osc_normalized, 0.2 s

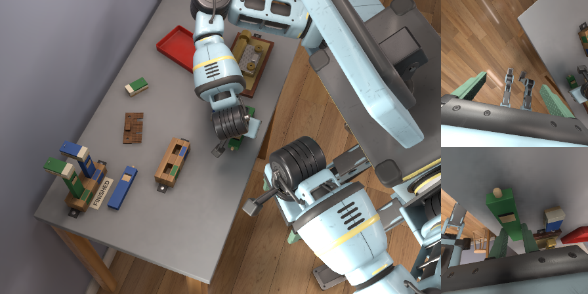R 344 -212 31, -38 -43 -82, 74 -67 0, 28. L 413 128 238, 0 0 -100, 0 -100 0, 110. Base. Camera 670 418 1127, -19 -46 -87, -94 35 2

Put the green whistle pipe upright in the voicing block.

[0.020, 0.015, 0.120, 0.090, -0.099, -0.129, 1.00, 0.000, 0.000, 0.000, 0.000, 0.000, 0.000, -1.00, 0.000, 0.000, 0.000]
